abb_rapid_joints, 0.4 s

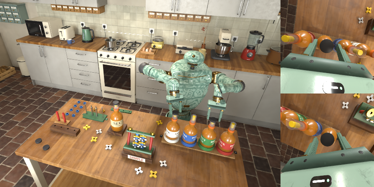R joints -30 138 57 100 133 -79 -126, 576 -215 276, 37 11 -92, 31 -95 1, 62. L joints 119 13 -83 71 -128 103 8, 652 33 274, 41 -13 -90, -31 -95 0, 62. Torso joints 222. Base. Camera 1625 -505 1106, -84 3 -54, 2 100 2
T_ROB_R: MoveAbsJ [-29.7,138.0,56.9,100.4,132.8,-79.4,-125.5], vmax, fine, tool0;
T_ROB_R: g_MoveTo 62.4;
T_ROB_L: MoveAbsJ [118.6,13.3,-83.0,70.6,-127.9,102.8,8.3], vmax, fine, tool0;
T_ROB_L: g_MoveTo 62.5;
Set_torso [222.4];
Set_base [0.0,0.0,0.0];

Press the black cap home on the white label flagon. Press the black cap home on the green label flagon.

T_ROB_R: MoveAbsJ [-28.5,138.7,57.3,98.8,135.2,-81.2,-126.0], vmax, fine, tool0;
T_ROB_L: MoveAbsJ [120.3,12.5,-83.0,68.5,-127.0,103.9,6.6], vmax, fine, tool0;
Set_base [0.0,0.1,0.0];
